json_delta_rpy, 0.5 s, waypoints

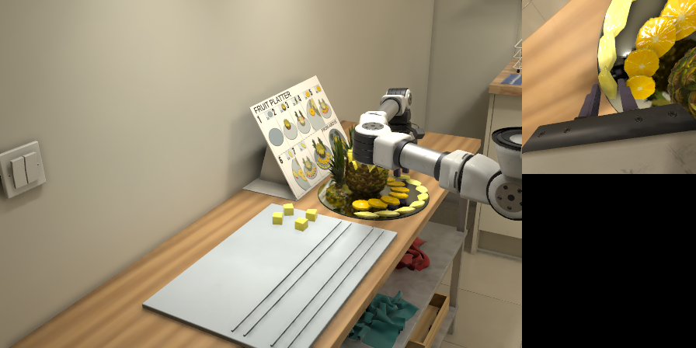R 623 -443 31, -11 4 -99, 30 95 0, 32. Base. Camera 128 1129 718, 50 -78 -39, -85 -52 -4

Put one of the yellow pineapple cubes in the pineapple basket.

{"arm": {"position": {"x": -45.0, "y": 77.8, "z": 31.8}, "rotation": {"roll": 0.3, "pitch": 2.1, "yaw": 18.8}}, "base": {"forward": -0.1, "left": 0.1, "turn_left": 0.0}}
